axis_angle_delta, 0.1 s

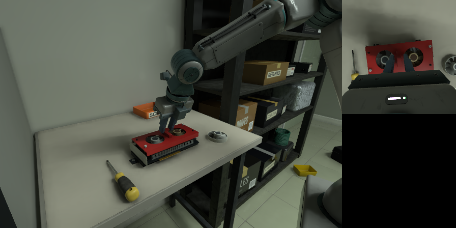R 573 145 82, 40 -11 -91, -28 -96 0, 25. Base. Camera 229 559 332, 58 -74 -35, -78 -62 0

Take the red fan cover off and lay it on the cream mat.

position: 0.0 0.1 -0.9; rotation: -0.56 -0.82 -0.13 0.1
base: 0.0 0.0 0.0
